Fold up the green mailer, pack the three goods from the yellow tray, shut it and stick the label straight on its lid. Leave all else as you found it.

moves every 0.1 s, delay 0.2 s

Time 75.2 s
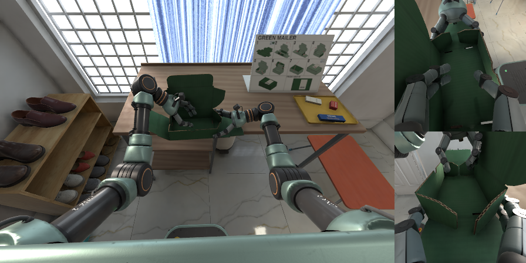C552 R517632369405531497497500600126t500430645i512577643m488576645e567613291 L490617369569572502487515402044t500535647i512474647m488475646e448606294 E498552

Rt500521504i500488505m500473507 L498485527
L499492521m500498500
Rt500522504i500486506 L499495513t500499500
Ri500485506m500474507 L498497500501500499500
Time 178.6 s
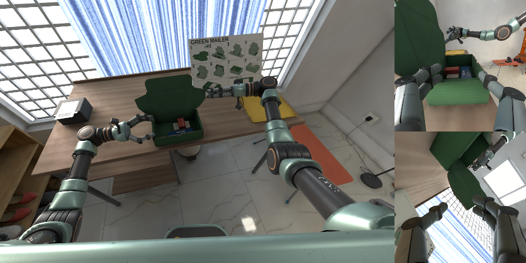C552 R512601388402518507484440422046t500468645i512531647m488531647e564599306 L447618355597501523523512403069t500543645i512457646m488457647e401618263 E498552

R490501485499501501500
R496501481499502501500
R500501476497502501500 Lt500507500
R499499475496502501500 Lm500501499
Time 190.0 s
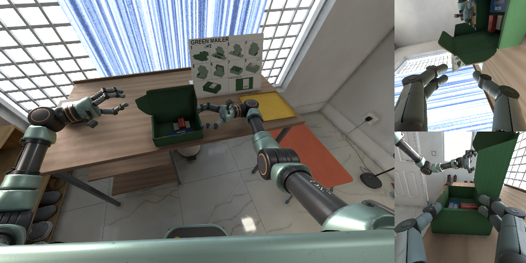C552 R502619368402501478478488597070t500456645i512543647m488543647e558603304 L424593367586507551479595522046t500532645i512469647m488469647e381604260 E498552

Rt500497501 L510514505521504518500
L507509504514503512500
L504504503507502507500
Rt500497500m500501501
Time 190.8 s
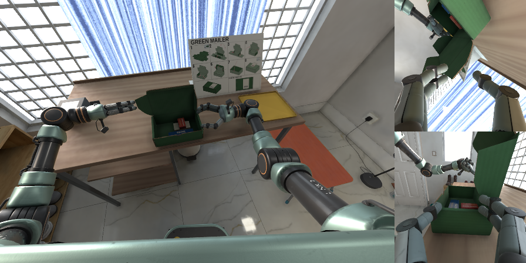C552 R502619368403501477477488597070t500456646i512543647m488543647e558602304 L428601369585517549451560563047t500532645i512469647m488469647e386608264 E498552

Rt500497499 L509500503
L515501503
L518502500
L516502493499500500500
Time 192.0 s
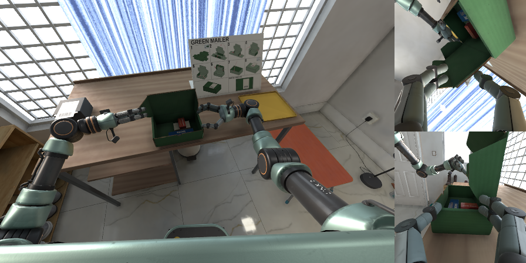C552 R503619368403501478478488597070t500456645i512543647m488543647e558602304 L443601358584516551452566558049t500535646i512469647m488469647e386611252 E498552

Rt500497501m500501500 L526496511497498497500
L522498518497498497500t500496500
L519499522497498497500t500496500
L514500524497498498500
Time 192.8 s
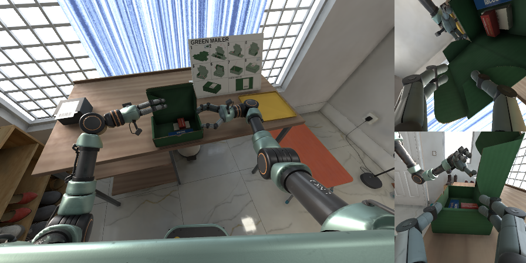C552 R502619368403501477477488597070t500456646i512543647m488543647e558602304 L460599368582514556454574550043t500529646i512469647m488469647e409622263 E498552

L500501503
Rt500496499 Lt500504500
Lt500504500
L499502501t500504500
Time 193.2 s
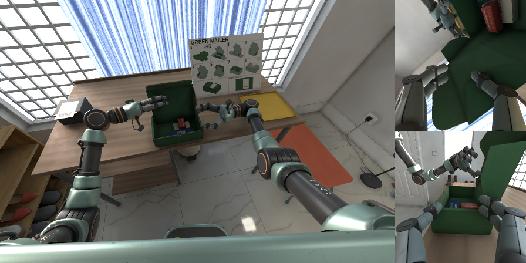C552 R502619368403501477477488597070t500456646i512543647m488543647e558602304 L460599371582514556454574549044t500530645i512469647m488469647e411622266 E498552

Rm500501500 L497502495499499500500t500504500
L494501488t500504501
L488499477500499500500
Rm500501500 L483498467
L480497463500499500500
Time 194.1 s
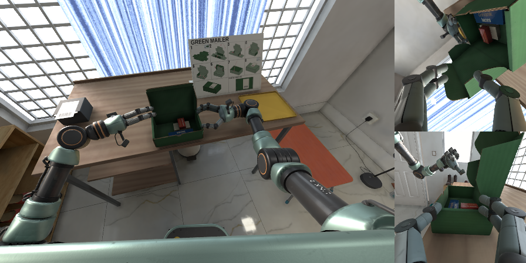C552 R502619368403501477478488597070t500456645i512543647m488543646e558602304 L450597352580515558453576545048t500534646i512469647m488469647e388614246 E498552

L511478507480493491500
L514475512478492490500
Rt500496500 L516473515476491489500
L519471518473489488500
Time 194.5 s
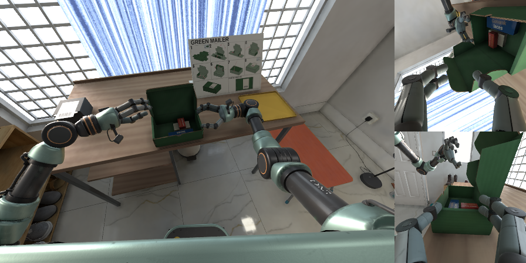C552 R502619368403501477477488597070t500456646i512543647m488543646e558602304 L450588351577521561460589521047t500533646i512469647m488469647e378605246 E498552

L522470522470489486500
L524471526468488485500
L525473530465487483500
L524481532465488483500
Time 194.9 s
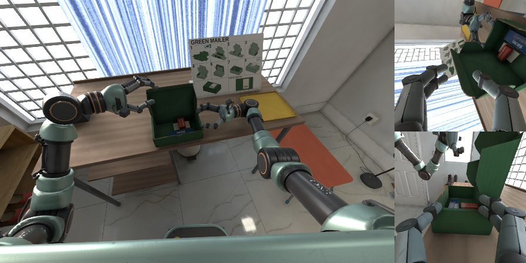C552 R502619368403501477477488597070t500456646i512543647m488543646e558602304 L459576359573532561477595478047t500533646i512469647m488469647e396614267 E498552

L521490534466489484500
Rt500496499 L516501534469489486500
L511508532474491488500
L506510525482493491500
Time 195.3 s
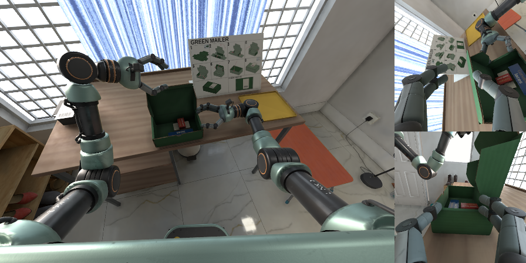C552 R502619368403501477477488597070t500456646i512543647m488543646e558602304 L468569372572544554506573432047t500533646i512469647m488469647e423609293 E498552

Rm500500501 L503509516489496494500
L501505508495498497500
Rt500497500
hold
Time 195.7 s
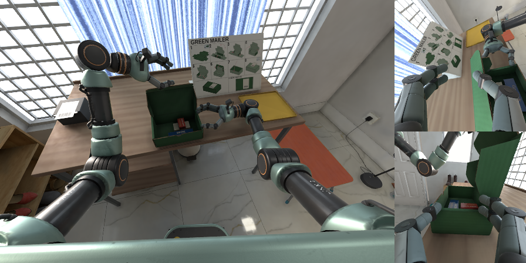C552 R502619368403501478478488597070t500456645i512543647m488543647e558602304 L471573381573548549520553418047t500533646i512469647m488469647e429603299 E498552

Rm500501500
hold
Rt500497501
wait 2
Rt500497500 L500505498
L501509494
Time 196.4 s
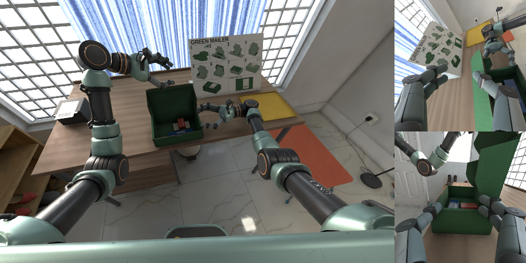C552 R502619368403501477477488597070t500456646i512543647m488543647e558602304 L471573381573548549520553418047t500533646i512469647m488469647e429603299 E498552

L503512487
Rt500497500 L505515481
L506518477
L507520475
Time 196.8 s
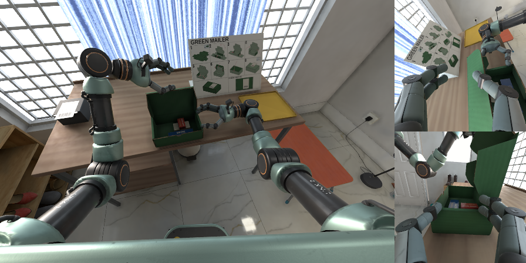C552 R502619368403501477477488597070t500456646i512543647m488543647e558602304 L472576376573548549520553418046t500532646i512469647m488469647e430606296 E498552

L507523475t500501500
L506525477t500502500
L505528481t500503500
L504530483t500504500
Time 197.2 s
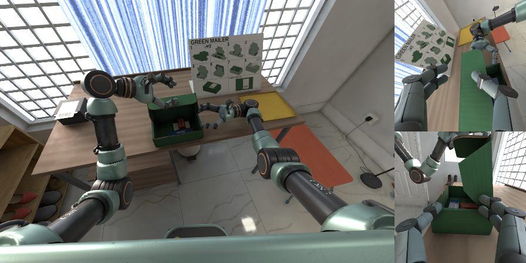C552 R502619368403501477477488597070t500456646i512543647m488543647e558602304 L475585366573548549520553418044t500530645i512469647m488469647e432615287 E498552

L503532486
Rt500497499 L503533490t500504501
L501531496
L500528500
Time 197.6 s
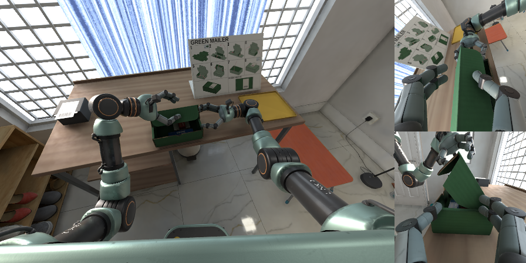C552 R502619368403501477477488597070t500457646i512543647m488543647e558602304 L476597358573548549520553418047t500533645i512469647m488469647e435623274 E498552

L500524503t500499500
Rt500496500 L500521503500500501500
Rm500499500 L500518503t500496500
L500517502t500495500
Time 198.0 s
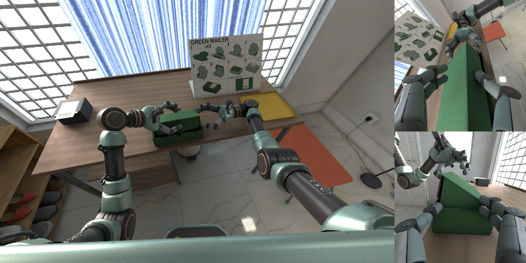C552 R502619368403501478478488597070t500457645i512543647m488544647e558602305 L477607356573548548520553417051t500537646i512469647m488469647e436626266 E498552

L500515499t500494500
Rt500496501 L501512496t500494499
L502510493t500494499
L503509492t500494499
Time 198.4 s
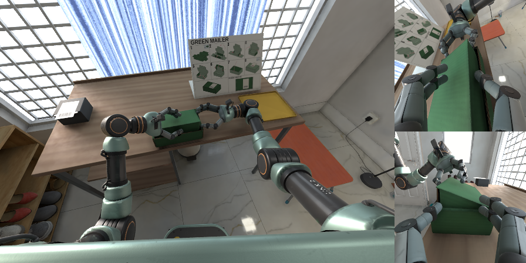C552 R502619368403501478478488597070t500457645i512543647m488543646e558602304 L477613355573549548520553417049t500535646i512469647m488469647e436628261 E498552

Rt500496500m500499501 L502510492
L502513492t500501500
L501516494t500505501m500504500
L501519496t500509503
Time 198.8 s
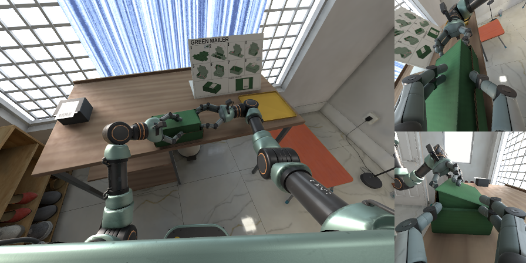C552 R502619368403501477477488597070t500456646i512543647m488543647e558602304 L478616351573548549520554418041t500524644i512469647m488464647e438629255 E498552

Rm500499500 L500520499t500514504m500509499
L499520500t500519505m500511499
Rt500495500 L498519501t500524506m500512499
Rt500494500m500498500 L498519502t500529506m500513498
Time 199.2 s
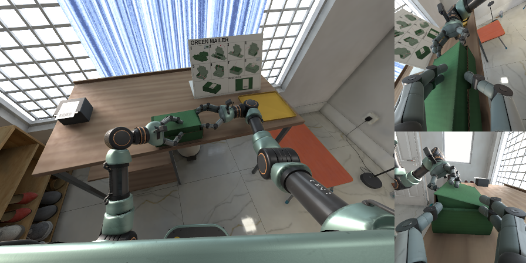C552 R502619369403501478478488597069t500457646i512543647m488544647e558602305 L479618350573546550521555419034t500516641i512469647m488462647e439630252 E498552

Lt500532506m500514498
Lt500535506m500514498
Rm500497500 Lt500538506m500514498
L498517501t500541505
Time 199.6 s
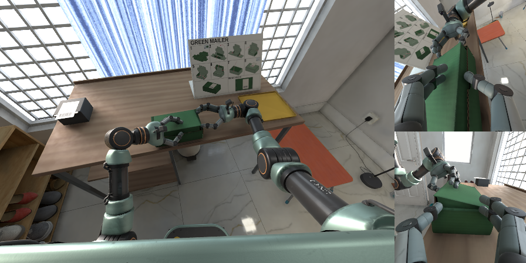C552 R502619369403501478478488597069t500457646i512543647m488544647e558602305 L479618350573546550521555419032t500516641i512469647m488465647e439630252 E498552

Rt500493500m500497499 L498514500t500544504m500512497
L499511499t500545503
L500508498t500544502
L501509496t500544501m500505499
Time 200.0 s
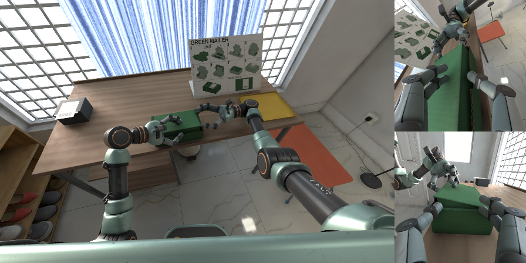C552 R502619369403501477477488597069t500457646i512543647m488543646e558602305 L479616350573546550521555419035t500522642i512469647m488473646e439630252 E498552

L502500498t500490500m500502500
L501505499t500473501m500499500
Rm500499501 L500510500t500474500m500498500
L500511502t500486499m500498501
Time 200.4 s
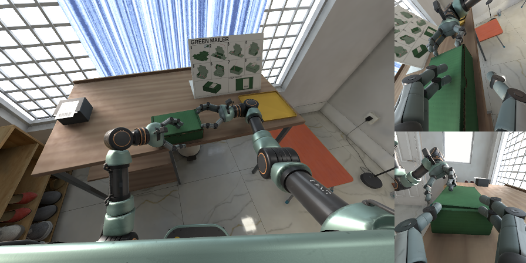C552 R502619368403501477477488597070t500456646i512543647m488542646e558602304 L479618347573548549520553418064t500553646i512469647m488476645e440630251 E498552

L500508502m500497501
L499505502m500496501
Rt500495499 Lm500496501
Lt500499500m500497501
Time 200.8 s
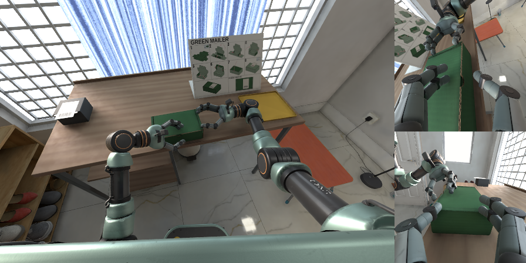C552 R502619369403501477477488597070t500456646i512543647m488543647e558602305 L479621347573548549520554418046t500533645i512469647m488472646e440630249 E498552

Lm500498501
Lt500496500i500504500
Rm500499500 L500497502t500495500i500505500
Rt500496500 L499490503t500499500i500501500
L497479503t500495499i500504499m500506499
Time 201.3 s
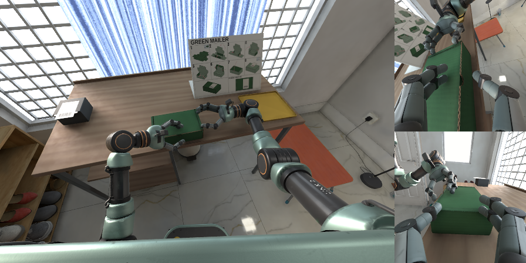C552 R502619368403501478478488597070t500456645i512543647m488543647e558602304 L479622347573548549520554418046t500532645i512469647m488469646e440630249 E498552

Rt500496501 L493473503501500500500t500493499i500505499m500508499
L481474504503499501500t500499500i500501500m500501500
R502514498 L469481506504498502500t500495499i500505499m500504499
R501510498t500496500 L457488507506498503500t500502501i500499501m500500501
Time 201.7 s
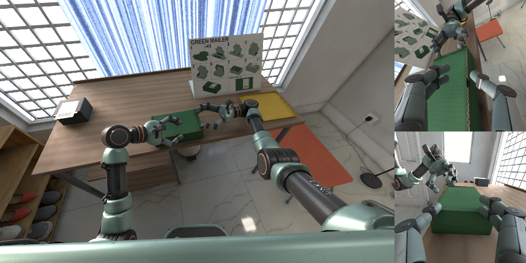C552 R502619368403501478478488597070t500456645i512543647m488542646e558602304 L477614348572548549520554418035t500526645i512474646m488473646e438629253 E498552

R501505498t500497500m500500501 L450494508507498504500t500502501
R501496498 L447498508508498504500
R502486498 L445500508509497505500
R501481497 L444500507510497505500i500499500
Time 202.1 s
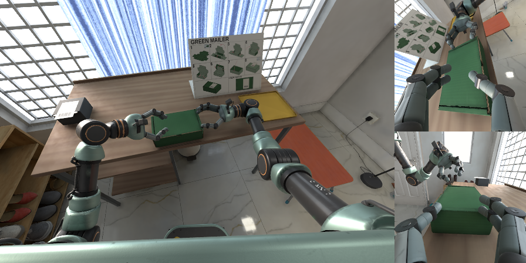C552 R502618368403502477477488597070t500455646i512543647m488542647e558603303 L461608350569548555519561423034t500525645i512475647m488474647e409624253 E498552

R500483497t500501500m500500499 L445501506511497505500
R500491498t500502500 L446503507511497505500
R501497499t500503500 L446504508511496505500
Rt500502500m500501500 L447504508511496505500
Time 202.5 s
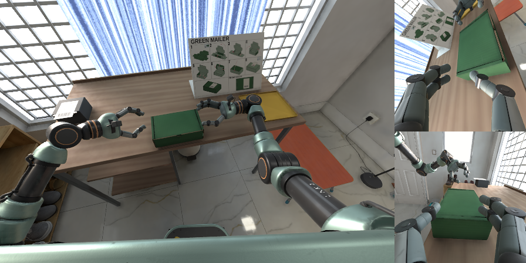C552 R503613367403503477477487596072t500453646i512543647m488542647e559605300 L437608354563544564517572433036t500527646i512474647m488474647e377604243 E498552

L451504506510497505500
L452504506510497504500
L455505505510497504500
L455505504511496505500
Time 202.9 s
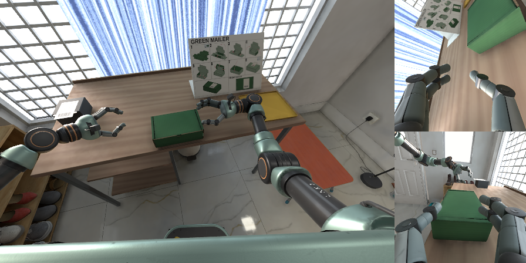C552 R503612367403503477477487596070t500456646i512543647m488543647e559605300 L414610358557538573515583446036t500527646i512474647m488474647e363582238 E498552

L453505503511496505500
L451506503511496505500
L449507503512496505500
L447507502513496506500
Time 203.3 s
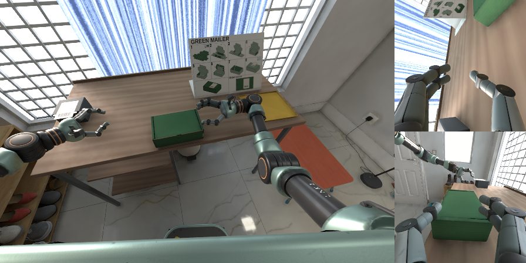C552 R503612367403503477477487596070t500456646i512543647m488543647e559605300 L394613361551530581512590459036t500527646i512474647m488474647e360574237 E498552

L446507500513496506500
L446507499513496506500
L447508499513496506500
L451508498513495505500
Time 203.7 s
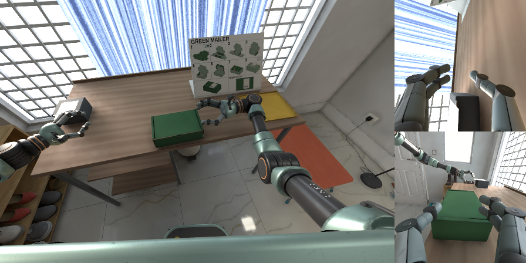C552 R503612367403503477477487596070t500456646i512543647m488543647e559605300 L371616363544518588506597476036t500527646i512474647m488474647e363582237 E498552

L463506497510496504500
L476503497506497503500
L488500498
L497499499
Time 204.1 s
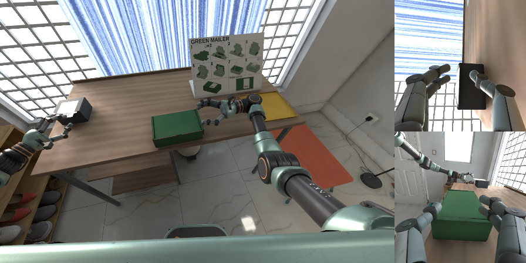C552 R503612367403503477477487596070t500456646i512543647m488543647e559605300 L350619362538505592500600494036t500527646i512474647m488474647e369592244 E498552

hold
hold
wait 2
L501498498
L502497497
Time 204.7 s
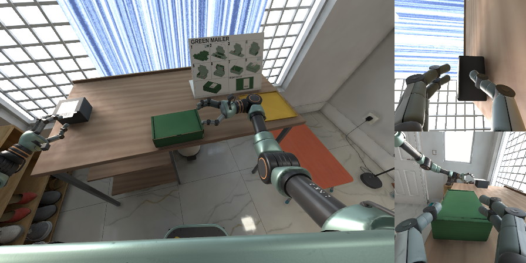C552 R503612367403503477477487596070t500456646i512543647m488543647e559605300 L347620362537504593499600496036t500527646i512474647m488474647e369593246 E498552

L503497497
hold
hold
hold
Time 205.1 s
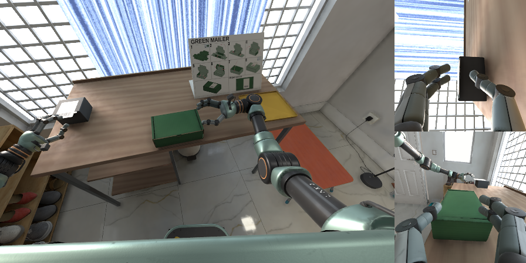C552 R503612367403503477477487596070t500456646i512543647m488543647e559605300 L347619361537504593499600496036t500527646i512474647m488474647e369592245 E498552

L500498501t500495500i500506500m500506500
L500498503
L499498507t500494500i500506500m500506500
L498499510t500494500i500506500m500506500
L498498511t500495500i500506500m500506500
